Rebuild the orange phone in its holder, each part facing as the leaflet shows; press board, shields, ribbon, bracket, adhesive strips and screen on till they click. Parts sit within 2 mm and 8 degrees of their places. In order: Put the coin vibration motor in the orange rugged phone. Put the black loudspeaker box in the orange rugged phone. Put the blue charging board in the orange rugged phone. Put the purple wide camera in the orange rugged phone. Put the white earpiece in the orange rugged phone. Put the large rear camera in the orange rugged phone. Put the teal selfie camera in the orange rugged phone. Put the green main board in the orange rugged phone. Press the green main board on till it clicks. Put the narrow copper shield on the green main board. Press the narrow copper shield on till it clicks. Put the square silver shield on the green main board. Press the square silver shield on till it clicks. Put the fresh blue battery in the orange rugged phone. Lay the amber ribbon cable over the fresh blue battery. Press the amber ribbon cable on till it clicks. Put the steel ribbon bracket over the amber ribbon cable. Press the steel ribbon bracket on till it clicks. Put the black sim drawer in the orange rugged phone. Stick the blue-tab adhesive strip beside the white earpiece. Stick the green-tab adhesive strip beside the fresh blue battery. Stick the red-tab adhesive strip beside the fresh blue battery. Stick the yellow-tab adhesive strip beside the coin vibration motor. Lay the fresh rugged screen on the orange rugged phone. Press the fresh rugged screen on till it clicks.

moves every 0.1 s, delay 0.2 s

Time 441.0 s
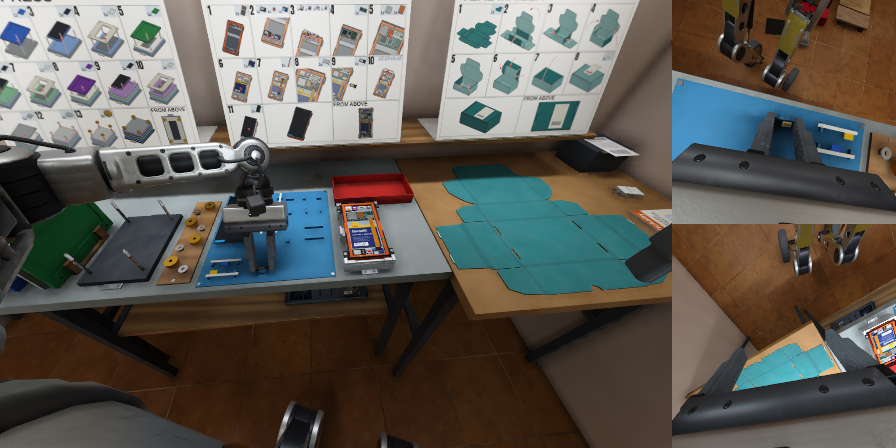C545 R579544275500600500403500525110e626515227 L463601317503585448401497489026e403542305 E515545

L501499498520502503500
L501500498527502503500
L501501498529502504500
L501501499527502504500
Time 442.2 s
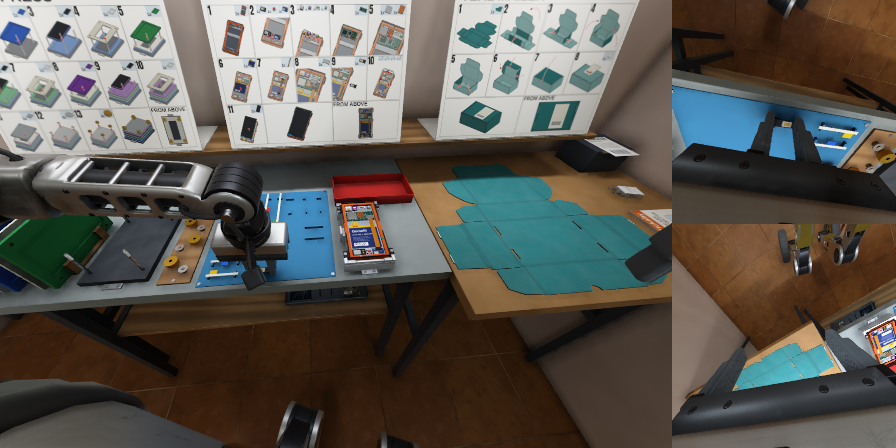C545 R579544275500600500403500525110e626515227 L463602316492599512401493491026e396539300 E515545

hold
L500500500500500500510
L500500500500500500503
L500500500500500500496
hold
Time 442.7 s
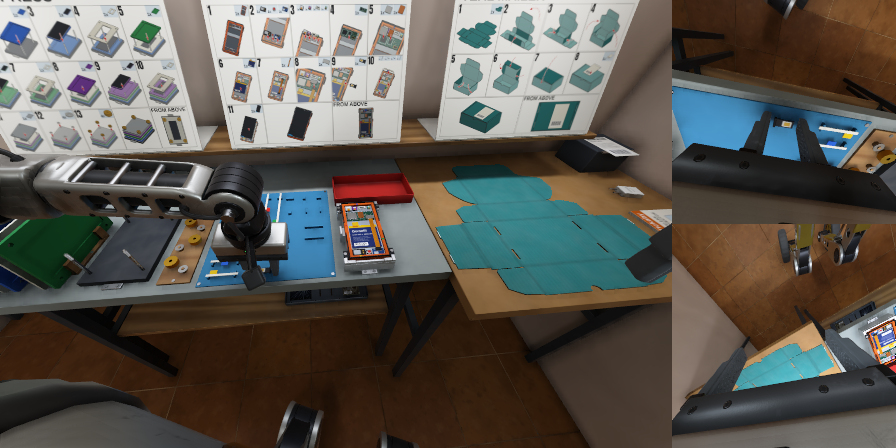C545 R579544275500600500403500525110e626515227 L463602316492599512401493491034e397539300 E515545

hold
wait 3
L500496500500500500497
L500492500500498500496
L500492500500488498496e500494500
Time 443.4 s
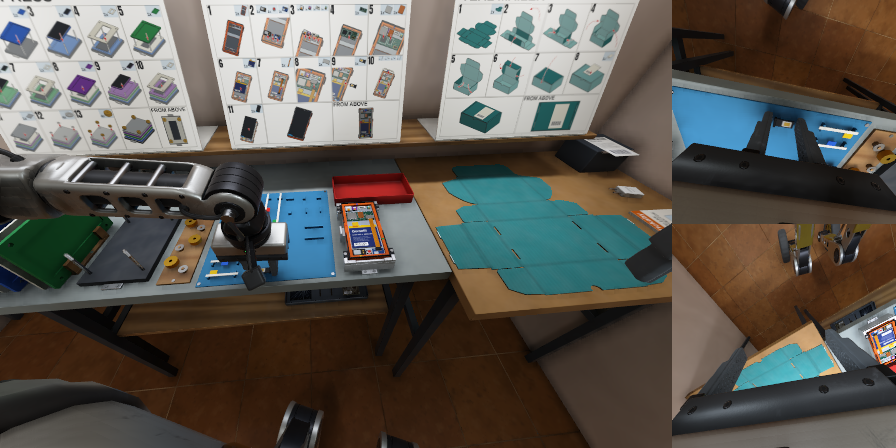C545 R579544275500600500403500525110e626515227 L463602316492599512401493491032e397539300 E515545

L501494500500477496500
L501496500500470495496
L501497500499466495500
L502497501499465496500
